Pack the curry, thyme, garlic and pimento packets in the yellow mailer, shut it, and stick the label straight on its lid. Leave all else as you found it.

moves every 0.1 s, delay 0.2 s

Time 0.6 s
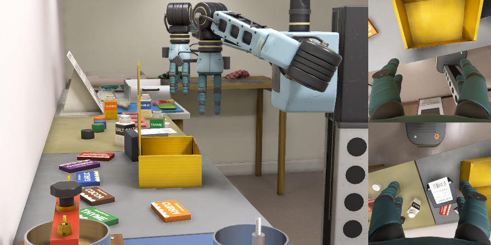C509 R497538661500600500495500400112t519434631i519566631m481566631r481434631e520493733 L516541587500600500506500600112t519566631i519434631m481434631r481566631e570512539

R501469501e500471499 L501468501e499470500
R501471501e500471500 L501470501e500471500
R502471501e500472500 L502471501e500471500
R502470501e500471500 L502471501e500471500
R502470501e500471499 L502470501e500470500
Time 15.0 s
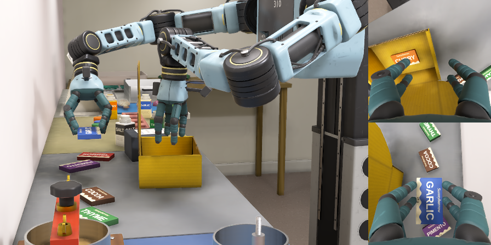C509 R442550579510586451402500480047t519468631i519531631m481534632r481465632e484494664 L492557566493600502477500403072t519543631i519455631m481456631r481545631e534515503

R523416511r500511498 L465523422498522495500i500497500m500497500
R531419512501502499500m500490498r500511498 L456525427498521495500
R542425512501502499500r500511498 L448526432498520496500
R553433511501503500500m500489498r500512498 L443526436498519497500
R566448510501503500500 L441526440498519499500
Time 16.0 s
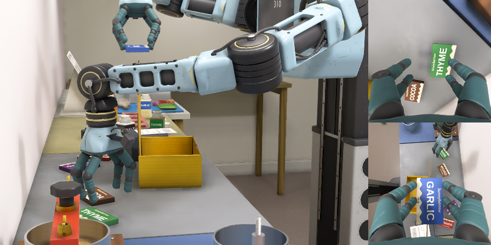C509 R478502587505587452401499488047t519468631i519531631m481534631r481466631e493472686 L458576512502600502428502430070t519543631i519457631m481457631r481543631e532509499

R541564506500502500500r500514497
R525575505499502499500m500486497r500515497
R511581505m500485497 L501500500499500501500
R503583505499501498500e503531505
R496583505499501499500m500484497r500516497e501528501
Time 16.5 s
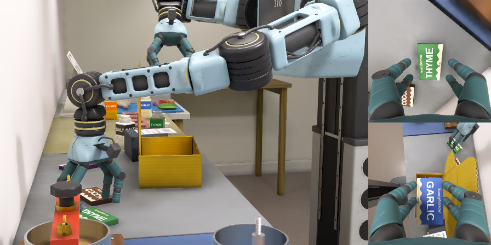C509 R493526589503587451400498491047t519468631i519531631m481534631r481466631e497480692 L455578510500600500426500433070t519543631i519457631m481457631r481543631e530508502

R493580505
R492568505500501500500 L501499500
R493554504500501500500m500483497r500517497
R495534503
Rm500482497
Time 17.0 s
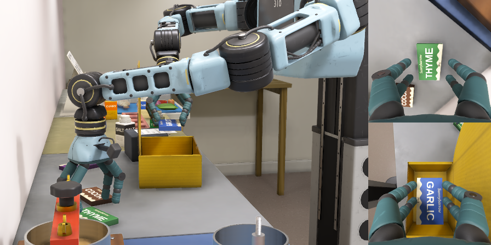C509 R490555591504587450400500492047t519468631i519531631m481534631r481467631e497490692 L455578510500600500426499433070t519543631i519457631m481457631r481543631e531508502

Rr500518497
hold
Rm500481497
Rm500481496r500519496
R501501500 L501500500
R501509500m500480496 L501505500
R501521500r500520496 L501510500
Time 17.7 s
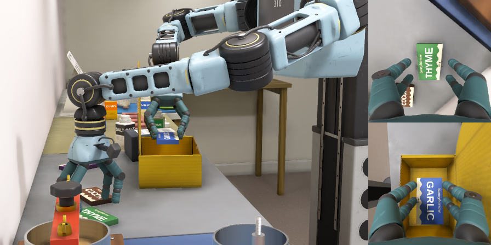C509 R490559591503587450400500493047t519468631i519531631m481533631r481466631e497492692 L455578510500600500426499433070t519543631i519457631m481457631r481543631e531508502

R501536500 L501516500
R501546500m500479496 L501519500t500494500i500506500m500506500r500494500
R502546500r500521496e496518489 L502517500t500499500i500502500m500502500r500498500
R502539501t500494500i500507500m500485497r500515497e496514489 L502513499t500495500i500508500m500508500r500492500
R502526501t500488500i500512500m500492499r500508499 Lt500495500i500505500m500505500r500495500
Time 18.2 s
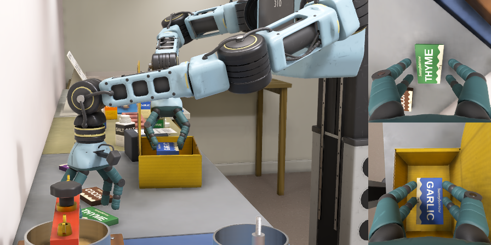C509 R489570591504587450400500493047t519468631i519531631m481533631r481466631e496497689 L455583509500600500426500433065t519540631i519459631m481459631r481541631e530510505

R502516500m500494499r500507499 Li500505500m500505500r500495500
Rm500495499r500505499 Lt500495500i500505500m500505500r500495500
Rm500497499r500503499 Lt500499500i500503500m500503500r500497500
Rm500498500r500502500 Lt500495499i500509499m500509499r500491499
R501498500m500499500r500500499 Lt500491498i500515497m500515497r500485497
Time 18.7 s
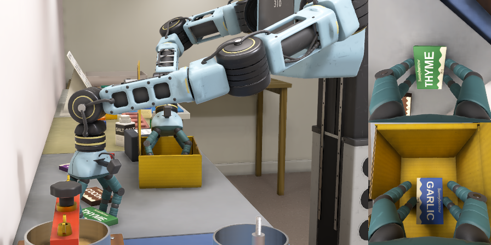C509 R490579591504587450400500493068t519457631i519542631m481534631r481466631e495499688 L455585509500600500426499433055t519535631i519464631m481464631r481535631e530511506

R501488502m500501500r500499500 Lt500489498i500518497m500518497r500483497
R502475505m500502500r500497500 L502498501i500517497
R505458514501500499500m500504500r500496500 L507491505500501500500
R509446526502500498500m500506500r500494500 L514483511501503499500
R513443542503501496500m500506500r500494500 L530475523502506497500e518496471
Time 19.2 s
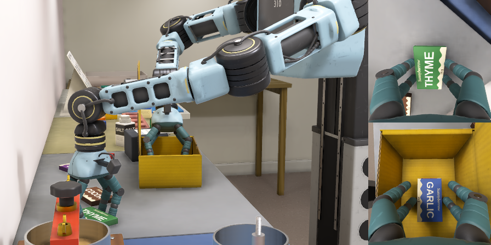C509 R490573592503587450400500493070t519457631i519543631m481537631r481463631e497497690 L455585510500600500426500433051t519533631i519466631m481466631r481533631e530511505

R516446557505501495500 L546470535502508495500
R515456569506502494500m500503500 L559469546503511494500
R512465576507503493500 L566470552503512494500
R505476580508505491500 L569471554503513495500
R495484581509508490500 L568470555503513496500
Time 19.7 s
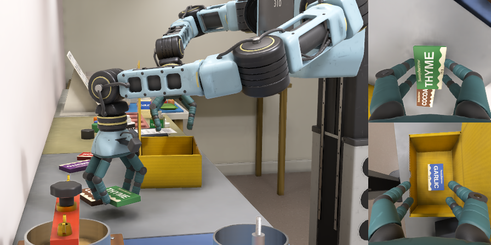C509 R494554614507589455400505496070t519457631i519543631m481543631r481457631e515487709 L471574523504600502419504441051t519533631i519466631m481466631r481533631e539510493

R480492578510511490500 L564468558502514498500
R465499573511515490500 L557467563501514500500e500498498
R449506562512518490500 L543471572500516502500e484499514
R436511550512521491500 L527478579499518504500
R426516533512522493500 L510487585499519504500
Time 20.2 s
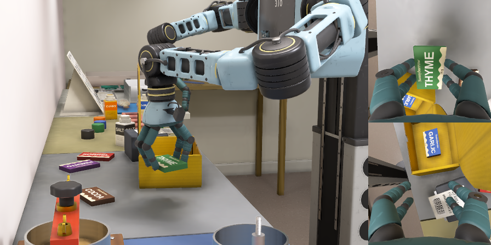C509 R488551641512592464402516509070t519457631i519543631m481543631r481457631e532485716 L492564543505600502411506455051t519533631i519466631m481466631r481533631e544510488

R421520519513524495500 L497495588500520503500
R420523502513524497500e435505465 L488501588500520502500
R422524486514524499500 L483504584500519502500
R428525469514523501500 L484505572500516502500
R435526455514521502500 L486504556500513502500
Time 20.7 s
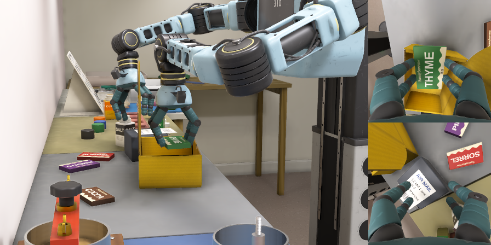C509 R456559651512596476413522544070t519457631i519543631m481543631r481457631e511487706 L493560579502600499402501481051t519533631i519466631m481466631r481533631e527511511

R445527442514519504500 L492502535501508502500
R454527432513516505500e449512423 L496501518
R464527427513514506500e458512419
R472527428511511506500
R481525438509509506500
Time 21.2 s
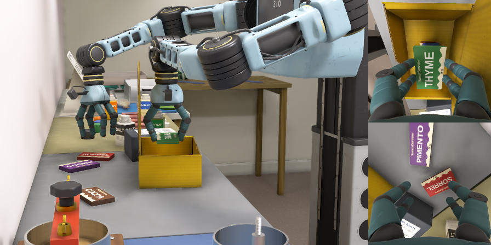C509 R434570630506599491426510566070t519457631i519543631m481543631r481457631e489491680 L489562594500600499400500493051t519533631i519466631m481466631r481533631e522511525

R488522453506506505500
R494515471
R498508485
hold
R501501497501500501500
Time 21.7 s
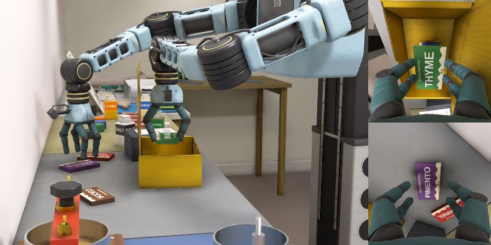C509 R429577614501600499431501573070t519457631i519543631m481543631r481457631e484495661 L489562594500600500400500493051t519533631i519466631m481466631r481533631e522510525

hold
hold
hold
R501504500 L501508499
R501510500 L501518499
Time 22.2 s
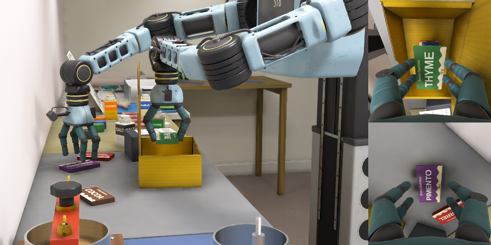C509 R428578613500600500431500573070t519457631i519543631m481543631r481457631e484496659 L489562594500600500400500493051t519533631i519466631m481466631r481533631e522510525

R501516499 L501531499
R501519499t500506500i500494500m500494500r500506500 L501539499
R501517499t500501500i500498500m500498500r500502500 L501539499
R502512500t500504500i500493500m500493500r500508500 L502533499t500493499i500512498m500512498r500488498
Rt500504500i500496500m500496500r500505500 L502523499t500498500i500504500m500504500r500496500
